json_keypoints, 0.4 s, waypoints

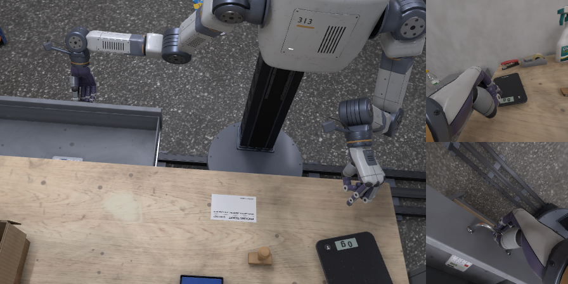R 113 -708 758, 91 1 -41, -41 -2 -91, 0, tips 14 48 120, 21 53 124, 4 49 122, -12 52 121, -28 60 109. L 495 115 1004, 50 -13 -86, -80 -46 -39, 0, tips 22 -44 80, 17 -48 125, 6 -43 74, -10 -40 66, -22 -38 60. Camera 903 -282 1922, -51 4 -86, -6 100 8
{"right": {"points": [3.1, -709.4, 807.0, 116.7, -707.8, 767.0, 108.5, -708.1, 748.8], "thumb": [14.0, 48.3, 120.5], "index": [20.9, 52.7, 124.2], "middle": [4.0, 49.3, 122.2], "ring": [-12.5, 51.6, 121.4], "little": [-28.1, 60.4, 109.0]}, "left": {"points": [435.0, 130.2, 1106.9, 486.9, 109.9, 1000.1, 502.8, 119.1, 1008.0], "thumb": [21.5, -43.9, 80.3], "index": [17.1, -48.2, 124.6], "middle": [5.9, -43.2, 74.1], "ring": [-9.9, -40.4, 66.0], "little": [-22.4, -38.4, 59.9]}}

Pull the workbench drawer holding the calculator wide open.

{"right": {"points": [-74.8, -710.6, 803.9, 38.7, -709.0, 763.7, 30.5, -709.1, 745.5], "thumb": [21.1, 80.0, 100.2], "index": [19.8, 32.6, 113.9], "middle": [4.6, 43.8, 119.2], "ring": [-11.5, 47.2, 119.3], "little": [-27.1, 57.7, 108.4]}, "left": {"points": [434.5, 128.4, 1107.1, 486.4, 108.4, 1000.3, 502.4, 117.6, 1008.2], "index": [16.5, -47.9, 124.6], "middle": [5.9, -43.1, 74.5], "ring": [-9.7, -40.2, 66.6]}}
